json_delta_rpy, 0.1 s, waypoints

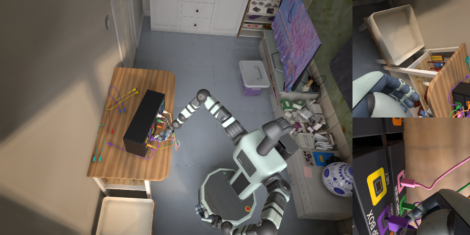R 500 -508 112, 100 -5 -4, -4 7 -100, 1, tips 11 30 104, 14 50 106, 5 38 53, -8 36 47. L 467 62 187, 3 -100 8, -50 5 87, 24, tips 12 -21 104, 18 -58 106, 3 -57 105, -10 -58 102. Base. Camera 816 257 1658, -29 -47 -83, -89 46 5

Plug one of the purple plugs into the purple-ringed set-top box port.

{"right": {"position": {"x": 4.4, "y": -4.5, "z": 2.0}, "rotation": {"roll": 0.4, "pitch": 0.3, "yaw": 0.0}, "grip": 0.00, "thumb": {"thumb_x": 3.2, "thumb_y": 15.5, "thumb_z": -5.6}, "index": {"index_x": 2.4, "index_y": -15.7, "index_z": -5.9}, "middle": {"middle_x": 0.0, "middle_y": 0.0, "middle_z": -0.1}, "ring": {"ring_x": 0.0, "ring_y": -0.9, "ring_z": 0.7}}, "left": {"position": {"x": 0.8, "y": 0.1, "z": 0.5}, "thumb": {"thumb_x": 0.1, "thumb_y": 0.3, "thumb_z": 0.0}, "index": {"index_x": -0.1, "index_y": 0.6, "index_z": -0.9}, "middle": {"middle_x": 0.0, "middle_y": -0.2, "middle_z": 0.1}, "ring": {"ring_x": 0.0, "ring_y": 0.1, "ring_z": 0.0}}, "base": {"forward": -0.5, "left": -0.5, "turn_left": 0.0}}
